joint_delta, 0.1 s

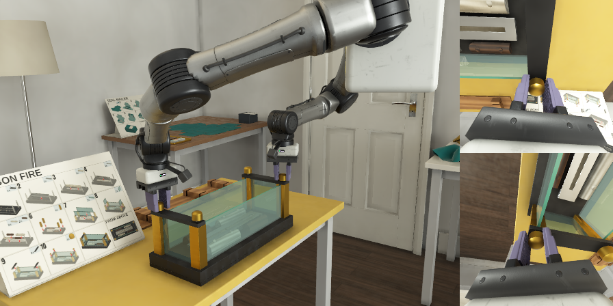R joints 15 54 -59 127 38 -85 151, 277 -241 978, 0 0 -100, 100 4 0, 25. L joints 73 17 -111 71 81 -61 -151, 557 88 978, 0 0 -100, 51 86 0, 26. Torso joints 577. Base. Camera 74 1080 1369, 27 -94 -23, -96 -27 -3

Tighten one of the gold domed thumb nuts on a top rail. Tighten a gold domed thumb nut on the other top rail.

R495497506500498497524512 L500501500502499500475511 B500500500
